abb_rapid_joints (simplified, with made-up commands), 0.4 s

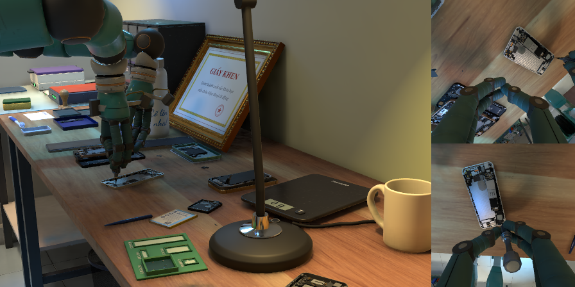R joints 115 56 -90 102 95 -75 153, 505 -110 61, 0 0 -100, 13 -99 0, 4, tips 0 -10 145, 12 8 146, -12 12 146. L joints 108 27 -70 47 -81 95 -95, 581 20 57, -28 -12 -95, -70 -65 29, 0, tips 0 4 145, 12 -4 146, -12 -5 146. Torso joints 381. Base. Camera 172 -1256 391, 43 87 -25, 90 -45 -2
T_ROB_R: MoveAbsJ [115.4,55.9,-90.5,101.9,95.0,-74.9,152.8], v10, fine, tool0;
T_ROB_R: g_MoveTo 3.7;
T_ROB_R: Set_thumb [0.0,-10.4,144.7];
T_ROB_R: Set_index [11.5,8.5,146.0];
T_ROB_R: Set_middle [-11.5,12.3,145.5];
T_ROB_L: MoveAbsJ [107.9,27.0,-70.0,46.9,-80.6,95.0,-94.6], v10, fine, tool0;
T_ROB_L: g_MoveTo 0.0;
T_ROB_L: Set_thumb [0.0,4.3,144.6];
T_ROB_L: Set_index [11.5,-3.9,146.2];
T_ROB_L: Set_middle [-11.5,-5.1,145.9];
Set_torso [381.1];
Set_base [0.0,0.0,0.0];

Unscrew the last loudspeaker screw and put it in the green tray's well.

T_ROB_R: MoveAbsJ [115.3,55.8,-90.5,101.8,94.9,-74.8,152.7], v10, fine, tool0;
T_ROB_R: g_MoveTo 0.0;
T_ROB_R: Set_thumb [0.0,8.6,134.7];
T_ROB_R: Set_index [11.5,-1.5,141.5];
T_ROB_R: Set_middle [-11.5,-9.7,134.5];
T_ROB_L: MoveAbsJ [108.0,26.9,-70.0,46.8,-80.6,95.0,-94.7], v10, fine, tool0;
T_ROB_L: Set_thumb [0.0,2.7,144.0];
T_ROB_L: Set_index [11.5,-2.6,145.5];
T_ROB_L: Set_middle [-11.5,-4.1,145.5];
Set_base [0.2,0.0,0.0];
